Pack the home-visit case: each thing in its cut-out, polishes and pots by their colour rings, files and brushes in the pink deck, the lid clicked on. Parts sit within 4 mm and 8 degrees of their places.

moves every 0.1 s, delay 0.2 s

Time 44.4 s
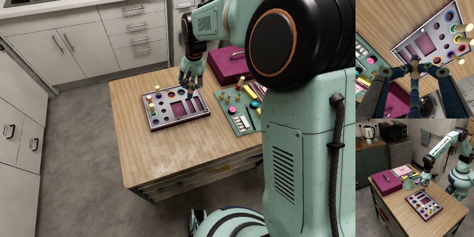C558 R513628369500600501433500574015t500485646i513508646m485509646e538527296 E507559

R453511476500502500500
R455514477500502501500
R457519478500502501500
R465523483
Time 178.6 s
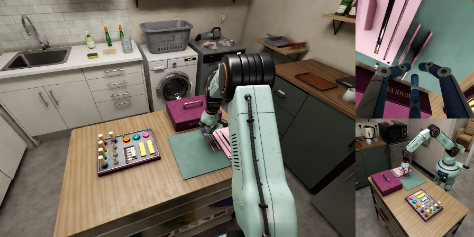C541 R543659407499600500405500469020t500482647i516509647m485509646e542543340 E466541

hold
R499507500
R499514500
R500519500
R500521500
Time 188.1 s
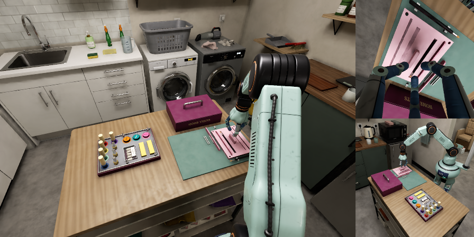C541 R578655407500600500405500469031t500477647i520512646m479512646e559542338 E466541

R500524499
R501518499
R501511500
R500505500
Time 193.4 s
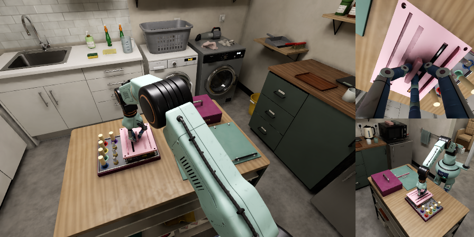C541 R451654395500600499406500466015t500485648i514508647m487508647e497555332 E466541

R500500499501500499500
R499501499502500497500
R499503499
R499506499
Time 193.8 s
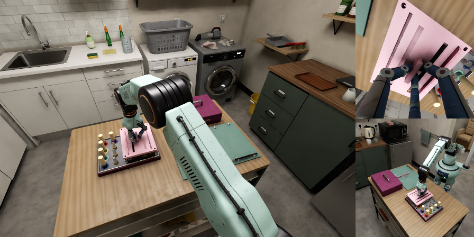C541 R451654395501600500406501466015t500485648i514508647m487508647e497555332 E466541

R500506499
R500506500
R500505500
R500504500
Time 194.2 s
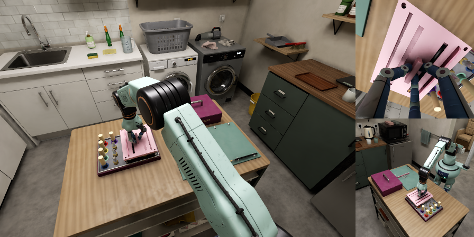C541 R451656395503600501406503466015t500485648i514508647m487508647e496556332 E466541

R500503500
R500505500
R500507500
R500508500
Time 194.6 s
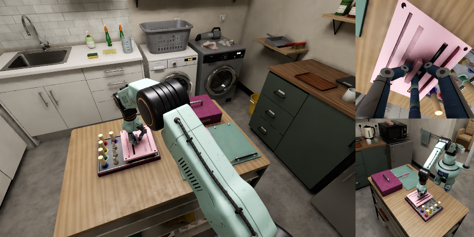C541 R451659395503600501406503466015t500485648i514508647m487508647e495557333 E466541

R500506500
R500503500
hold
hold
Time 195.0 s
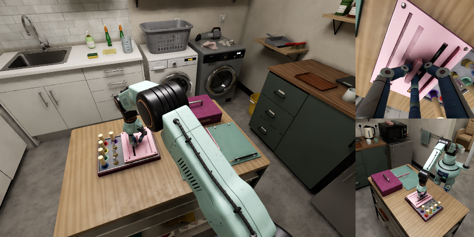C541 R451662395503600501406503466015t500485648i514508647m487508647e495559333 E466541

R500501500t500503499i499500500m500499500
Rt500499500i499500500m501500500
Rt500498500i502501500m498501500
Rt500496500i504501500m496501500
Rt500489499i510504500m490504500
Rt500487498i515507499m486507499
Rt500491499i509505500m491505500
Rt500497500i503502500m497502500
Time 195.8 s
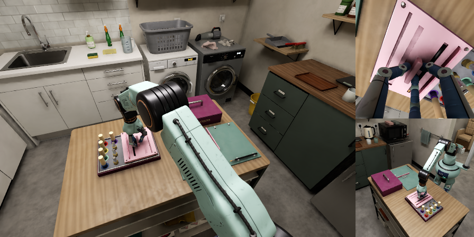C541 R451662395503600501406503466030t500477648i520511647m480511647e495559333 E466541

hold
Rt500501500i498499500
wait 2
R500497500
R500492500
R500485500
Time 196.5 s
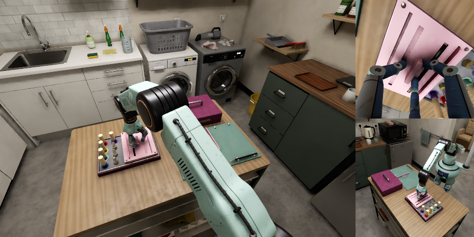C541 R451662395503600501406503466041t500471647i524514647m475514647e495559333 E466541

R500479500
R500481500
R500491500
R500498500
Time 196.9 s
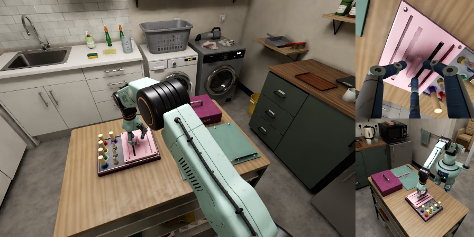C541 R451655395503600501406503466041t500471647i524514647m475514647e496555332 E466541

hold
hold
R508500499t500506500i496498500m505497500
R518500498
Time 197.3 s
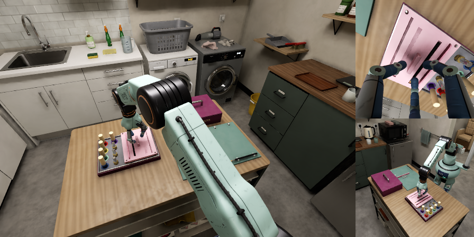C541 R451653395503600501406503466041t500471647i524514647m475514647e496555331 E466541

R531500496500503500500t500506500i496498500m505497500
R541500495500507500500t500504500i496498500m505497500
R548500494500510500500t500503499i497498499m503498499
R551500494500513500500t500510496i488493495m512493494
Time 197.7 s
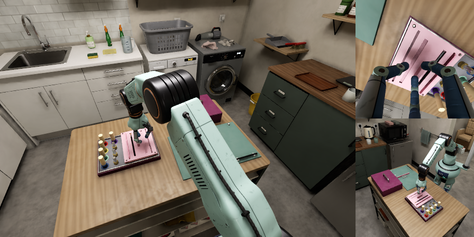C541 R463653394502600501404503471029t500479647i520512647m481511647e502547330 E466541

R553500494499516500500t500504499i496498499m504498499
R552500494499518500500t500507497i492495496m509495496
R552500494500520500500t500495502i504502503m495503503
R551500493500521499500
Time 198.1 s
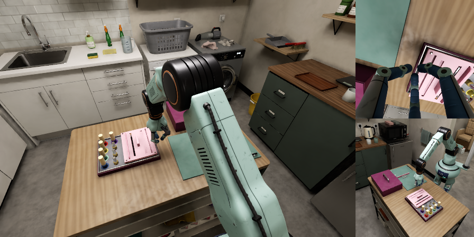C541 R486654391502600500400502494013t500485645i513507644m488507644e514538329 E466541

R552501493499522499500
R552501494500522500500
R552501494500523500500i501501500
R552500494500523500500
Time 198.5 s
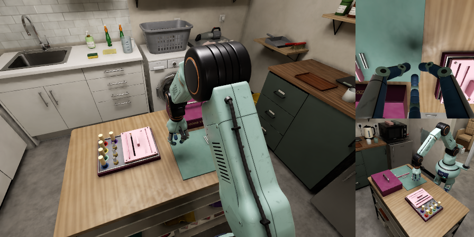C541 R509654388501600500404501527022t500480646i516509647m484510646e525533327 E466541

R551501494500523500500
R553501493500523500500
R552502494500523500500
R551502494500522499500
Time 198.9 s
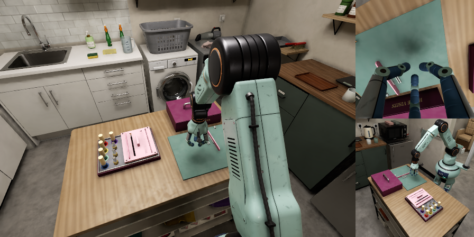C541 R532654386500600500419500559023t500480647i517510647m483510647e536529326 E466541

R551502493500521499500
R553502494500521500500
R552503494500519500500
R551503493500517499500
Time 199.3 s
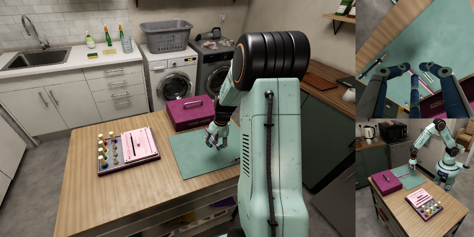C541 R555655383499600500443500582023t500480647i517510647m483510647e547528326 E466541

R551504493500515499500
R549505494500513499500
R542506495500509499500
R532506496500505499500
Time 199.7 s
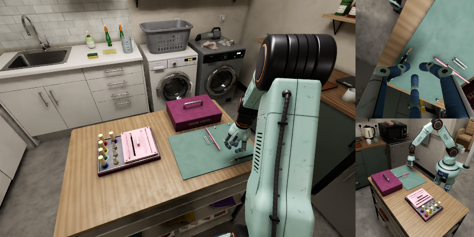C541 R578657380500600500464500593023t500480647i517510647m483510647e558530327 E466541

R518506497
R508504499
R503502500
hold
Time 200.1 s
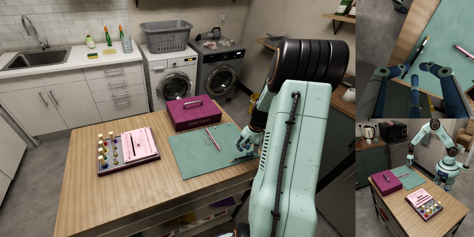C541 R587659379500600500468500595023t500480647i517510647m483510647e562532327 E466541

hold
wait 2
R499507501
R499514502
R499520501500501501500
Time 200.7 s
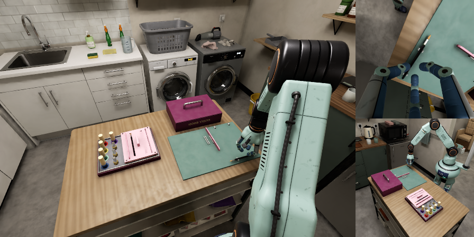C541 R587660379500600500468500595023t500480647i517510647m483510647e563533329 E466541

R500522500
R500519500
R500513500
R500506500
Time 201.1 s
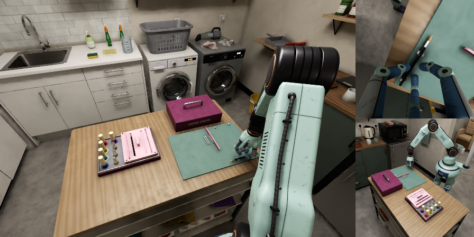C541 R587669380499600500469500595023t500480647i517510647m483510647e565538333 E466541

hold
hold
Rt500505500i496497500m504497500
hold
Rt500505500i496497500m505497500
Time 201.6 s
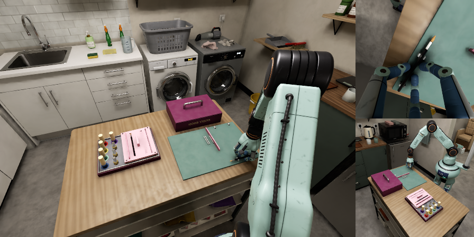C541 R587671380500600500469500595023t500480647i517510647m483510647e565539334 E466541

Rt500505500i495498500m505498500
Rt500501499i499499499m502499499
Rt500504498i495497497m505497497
Rt500507496i492495495m508495495
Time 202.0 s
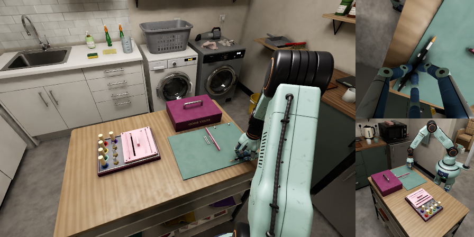C541 R587671380500600500469500595012t500486647i512507647m488507647e565539334 E466541

Rt500508496i491494495m508494495
Rm507495496
Rt500507497
R499496500
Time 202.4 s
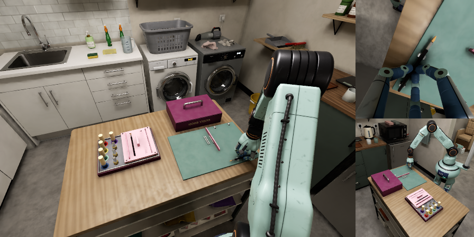C541 R587671380500600500469500595005t500487646i507505644m493506644e565539334 E466541

R498487501
R487483502500501499500t500507497i495496497
R469484505499503499500
R454487508499507500500
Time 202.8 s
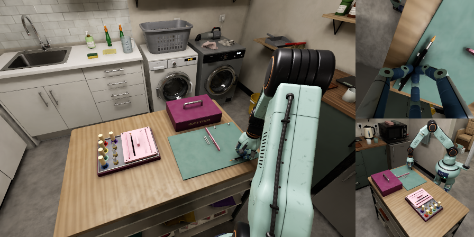C541 R586667380500600500469500595003t500488646i507505644m494505644e563536332 E466541

R447491509498512500500
R446493509497516500500m505495497
R445494509496519500500
R446495509496520501500
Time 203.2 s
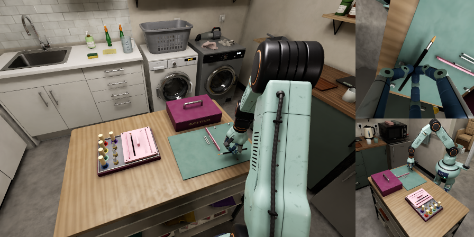C541 R566662383501600498483502598003t500488646i507505644m494505644e550533331 E466541

R446496510496522501500t500505498i497497498m503496498
R446497509496524501500t500504499i498497499m502497499
R447497509496524502500
R446497509496525503500t500504498
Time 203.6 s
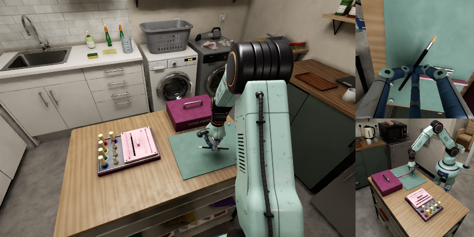C541 R542660387500600491515509599003t500488646i507506644m494505644e539535333 E466541

R446498509496526503500t500505497i497497498
R446498509496526503500t500505498
R446498509496525504500
R446498509497524504500
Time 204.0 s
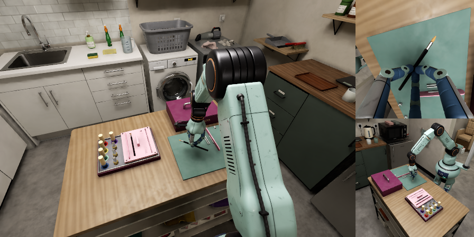C541 R518659390493599487550515585003t500488646i507506645m494506645e530539335 E466541

R446499509497524504500
R447500509498523504500m503496498
R446500509498521504500
R447500509499519504500
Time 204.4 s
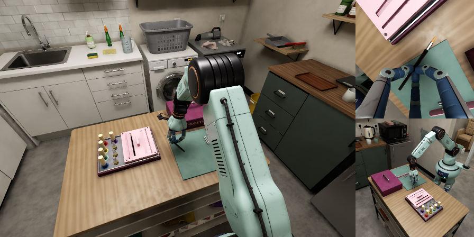C541 R493658394484598486577522560003t500488646i507506645m494506645e521544337 E466541

R446501509499517504500
R452502508500513503500
R460504507500508502500
R473505505
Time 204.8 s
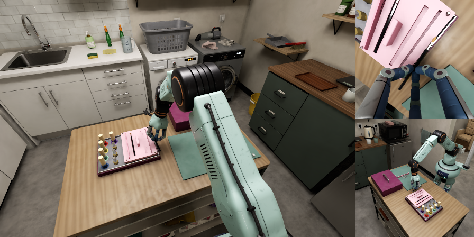C541 R470658397476596489589526537003t500488646i507506645m494506645e511551338 E466541

R488507502
R497506501
R501502501501501501500
R501500500
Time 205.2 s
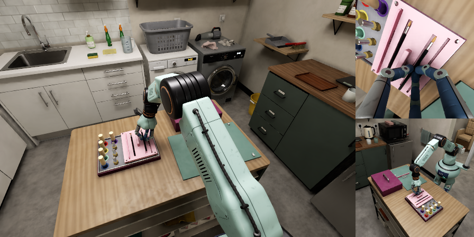C541 R460661399475596490590527533003t500488646i507506645m494506645e508555339 E466541

hold
hold
hold
R499501501500499500500
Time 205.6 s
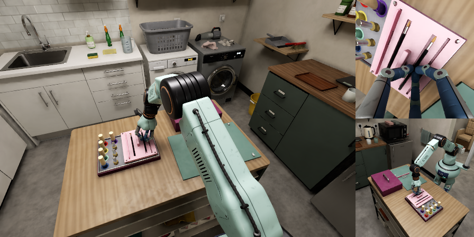C541 R460661399474596491590528532003t500488646i507506645m494506645e508554339 E466541

R498503501500498500500
R498504500
R499503500
hold
hold
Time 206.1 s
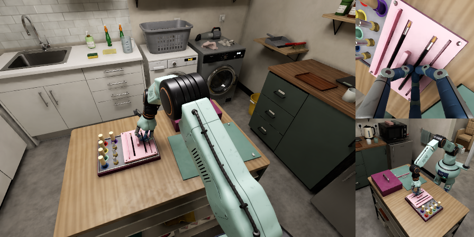C541 R459662399474596490590528534003t500488646i507506645m494506645e508556339 E466541

hold
Rt500504498i498497499m502497498
Rt500500499i502499500m498499500
Rt500496500i506502501m493502501
Rt500495501i508503502m492503502
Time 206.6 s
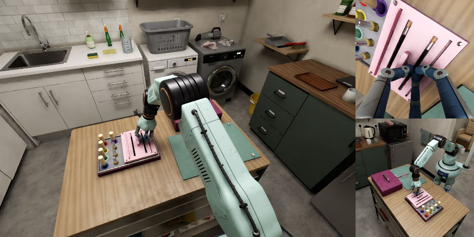C541 R459662399474596490590528534004t500488646i507506645m494506645e507556339 E466541

Rt500495501i507503502m492504502
Rt500497500i506503502m493504502
Rt500499500m494503502
Rm494503502
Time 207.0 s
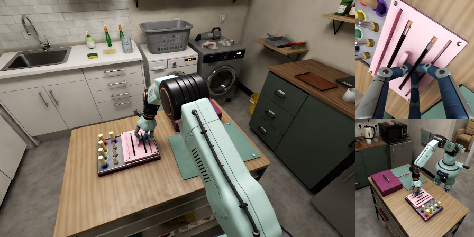C541 R459662399474596490590528534015t500483647i513507646m487507646e507556339 E466541

R503499500i504503501
R508494501
R519491502i502502501
R534492504500500499500i499499500m501500500
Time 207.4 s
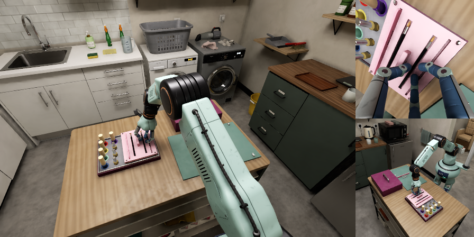C541 R461661399474596490590528534022t500483647i517510647m482510647e509555339 E466541

R545496505500500497500i498499500m503499499
R551498506501500496500
R554499506502501495500
R553499506502501494500
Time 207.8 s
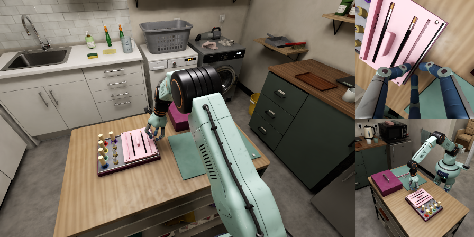C541 R479659401477597491591525534021t500483647i516509647m483509647e517549339 E466541

R552499506501500494500
R553500507502501494500m501500500
R554501506502501493500
R553500506502501493500
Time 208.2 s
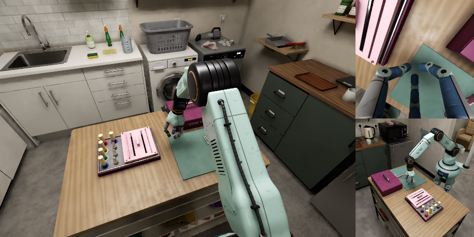C541 R503658405485599495593516533020t500483647i516509647m484509647e526545340 E466541

R553500506502501493500
R553501506502500494500
R552501506502500495500
R553501506501501495500
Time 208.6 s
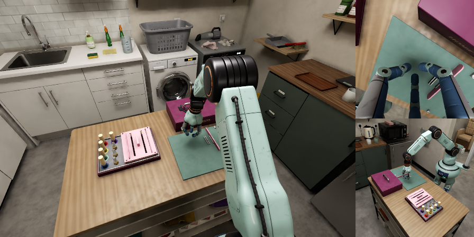C541 R527659407493600498594507533020t500483647i516509647m485509647e535544340 E466541

R548501505501501495500
R540501505
R528500504
R516500502500500499500
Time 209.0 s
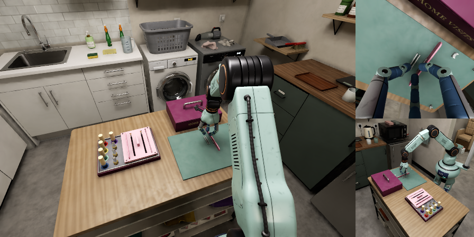C541 R548659410499600500595501532020t500483647i516509647m485509647e544545341 E466541

R507501500
hold
R500500500
hold
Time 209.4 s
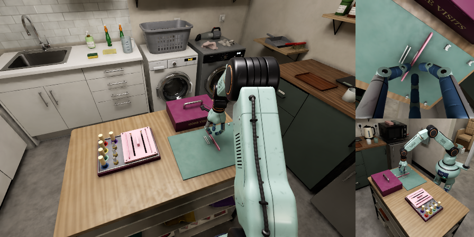C541 R552659411500600500595501532020t500483647i516509647m485509647e546545342 E466541

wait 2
R500506500t500499500m499500500
R501513500
R501520500
R501522500
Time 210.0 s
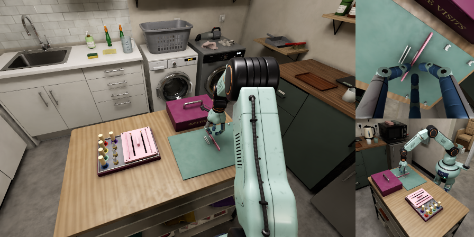C541 R552661411500600500595500532020t500482647i516509647m485509647e546547343 E466541

R500519500
R500512500
R500506500
hold
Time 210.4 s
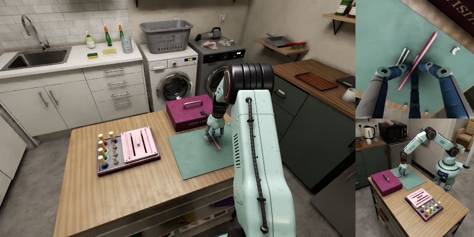C541 R553669411500600499595501532021t500482647i516509647m484509647e546551346 E466541

hold
Rt500504500i497498500m503498500
hold
hold
Rt500504500i497498499m503499500
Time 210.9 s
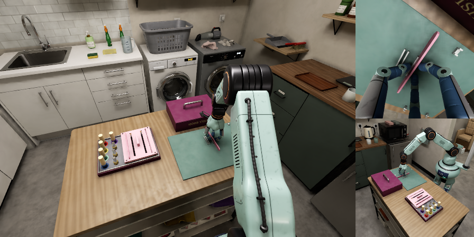C541 R553670411500600500595500532018t500484647i514508647m485508647e546551346 E466541

Ri497498500m503498500
Rt500504500
Rt500504500i497498500
Rt500504500i496497499m503498499
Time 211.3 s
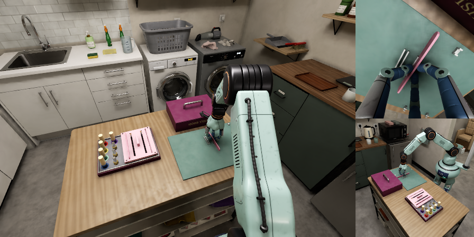C541 R553670411500600500595500532011t500487647i512507647m488507647e546551346 E466541

Rt500505500i496497498m504497499
Rt500506498m504497498
Rt500508497i498496498m504496498
Rt500510495i500496498m504495497
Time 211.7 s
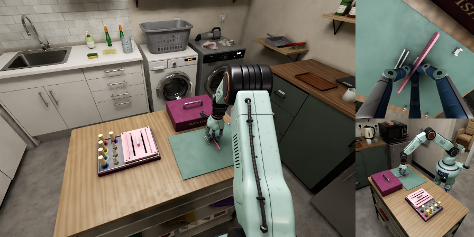C541 R553670411500600500595500532007t500489649i510507647m490507647e546551346 E466541

R500499500t500509495i502495499m503495498
R500492500
R499483500
R491473499501500499500
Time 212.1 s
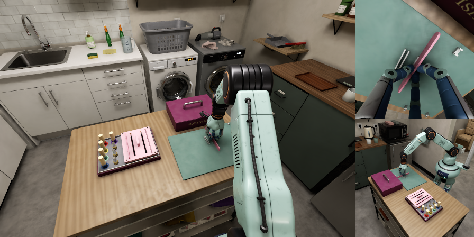C541 R553669411500600499595501532006t500491648i510507647m491507647e546550345 E466541

R479467498
R466468497
R457475496500500499500
R452481495
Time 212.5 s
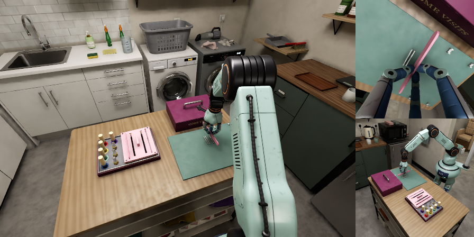C541 R544656410501600501595499532006t500491647i510507647m491507647e542542340 E466541

R450485495501499499500
R449489494
R449492494501500499500
R448494495501500499500
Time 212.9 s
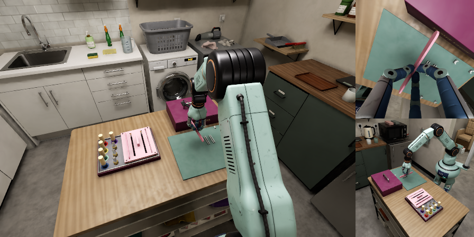C541 R522649407503600502595497533006t500491647i510507647m491507647e531538335 E466541

R447496495501499499500
R448498494501499499500
R447499494
R448502494502499500500
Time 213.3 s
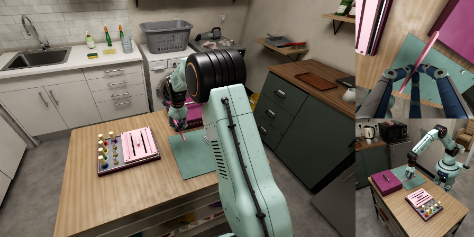C541 R499647404505600504594494533006t500491647i511507647m491507647e520539332 E466541

R448504494502499499500
R449507494
R451510495
R462514496501500500500
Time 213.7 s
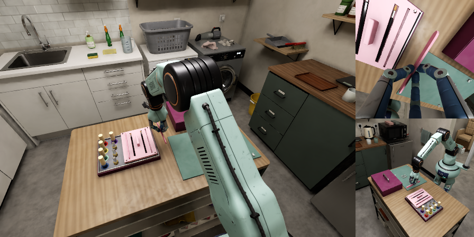C541 R476648402507600506594492534006t500491647i511507647m491507647e508544332 E466541

R475516497
R488513498
R497508500
R500505500
